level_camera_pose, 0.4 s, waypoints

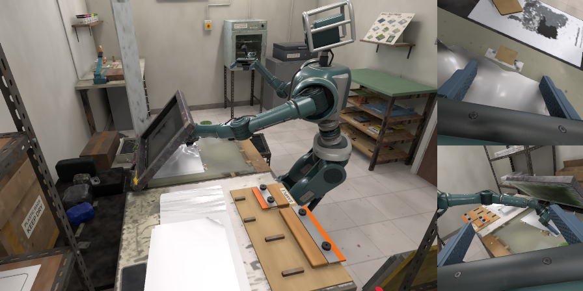R 126 326 1593, -38 7 -92, -92 5 38, 110. L -205 685 1325, -32 67 67, 90 0 43, 90. Base. Camera 701, -1 47 88, 100 2 0
R532581648462507408408505538110 L449671581468567567590500543090 B500500500

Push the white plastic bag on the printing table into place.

R531582648462507408408505538110 L449673581469569566590501543091
